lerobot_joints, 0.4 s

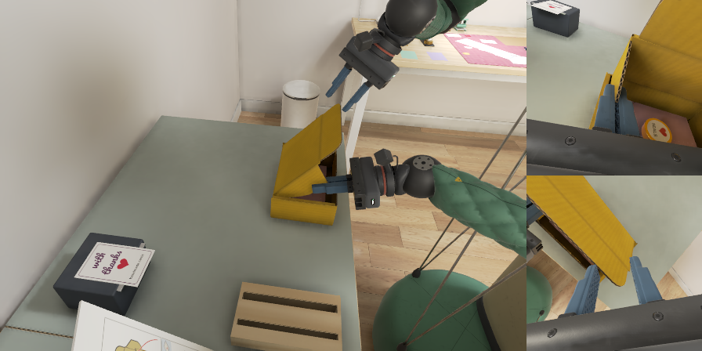R joints 20 36 -56 128 12 -91 1, 557 -81 988, 47 4 -88, 79 -47 40, 39. L joints -9 19 -41 105 -67 -45 85, 585 65 852, 97 4 -24, 5 -100 6, 2. Torso joints 945. Base. Camera 637 595 1328, 10 -75 -65, -99 -14 2
{"right_j1.pos": 19.8, "right_j2.pos": 35.6, "right_j3.pos": -56.3, "right_j4.pos": 128.2, "right_j5.pos": 12.3, "right_j6.pos": -90.9, "right_j7.pos": 1.4, "right_grip.pos": 35, "left_j1.pos": -9.4, "left_j2.pos": 18.5, "left_j3.pos": -40.5, "left_j4.pos": 105.3, "left_j5.pos": -66.8, "left_j6.pos": -45.4, "left_j7.pos": 85.3, "left_grip.pos": 2, "t1.pos": 945.0, "forward.pos": 0.0, "left.pos": 0.0, "turn_left.pos": 0.0}

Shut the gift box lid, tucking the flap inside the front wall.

{"right_j1.pos": 27.8, "right_j2.pos": 33.2, "right_j3.pos": -59.0, "right_j4.pos": 122.9, "right_j5.pos": 23.6, "right_j6.pos": -94.5, "right_j7.pos": -12.6, "right_grip.pos": 39, "left_j1.pos": -9.5, "left_j2.pos": 18.4, "left_j3.pos": -40.5, "left_j4.pos": 105.2, "left_j5.pos": -67.2, "left_j6.pos": -45.5, "left_j7.pos": 85.6, "left_grip.pos": 0, "t1.pos": 945.0, "forward.pos": 0.0, "left.pos": 0.0, "turn_left.pos": 0.0}
